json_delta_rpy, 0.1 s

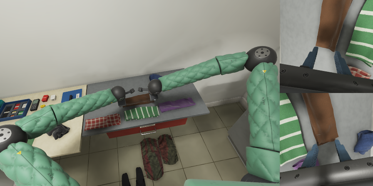R 776 -59 844, 44 -1 -90, 89 -12 44, 45. L 799 143 843, 43 -9 -90, -90 8 -43, 45. Base. Camera 145 148 1645, 64 -13 -75, -28 -96 -7

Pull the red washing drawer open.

{"right": {"position": {"x": 0.0, "y": 0.3, "z": 3.4}, "rotation": {"roll": 0.1, "pitch": 1.1, "yaw": -0.1}}, "left": {"position": {"x": -0.4, "y": 0.2, "z": 3.4}, "rotation": {"roll": 0.0, "pitch": 0.9, "yaw": 0.0}}}
